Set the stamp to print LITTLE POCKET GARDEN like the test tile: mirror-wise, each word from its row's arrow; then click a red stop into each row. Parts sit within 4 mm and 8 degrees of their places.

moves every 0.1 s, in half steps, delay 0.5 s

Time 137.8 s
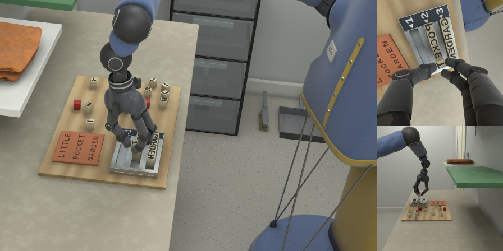C537 R491763571520598499587482454012t500482675i515519678m485513676e507648674

R506502500501504498500
R508508500501508498500
R506516500
R504522499
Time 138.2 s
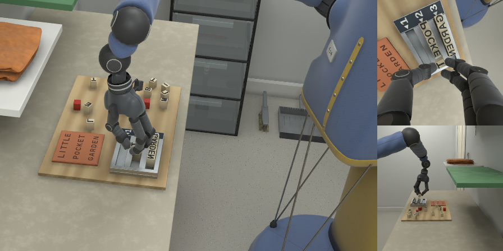C537 R491764570520598498583482448012t500482675i515519678m485513676e506649673

R503520497
R503516499t500505499i500492497
R498508499
R496504501
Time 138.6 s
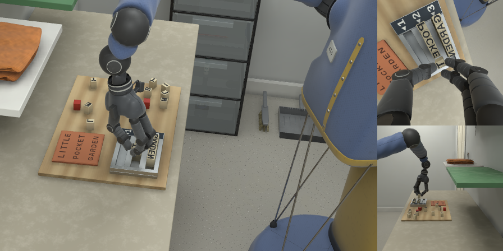C537 R492765570520598498581482445012t500482675i515519678m485513676e506650674

R500502500501500504500
R506504500501500511500
R510504501500500513500
R510502501500500513500
